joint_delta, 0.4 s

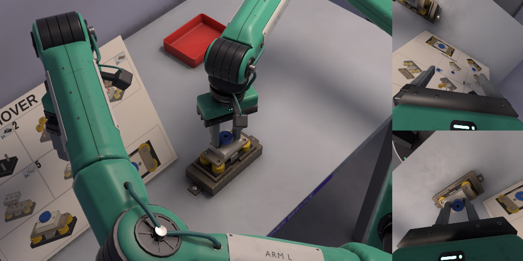R joints 104 24 -96 113 -79 84 -49, 473 -27 97, 0 1 -100, 68 73 1, 37. L joints 117 30 -102 77 -67 97 -134, 661 181 251, 0 0 -100, 0 100 0, 110. Torso joints 539. Camera 172 745 1073, 28 -59 -76, -91 -42 -1

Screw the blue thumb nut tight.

R474501529498487527001500 L500500500500500501500500
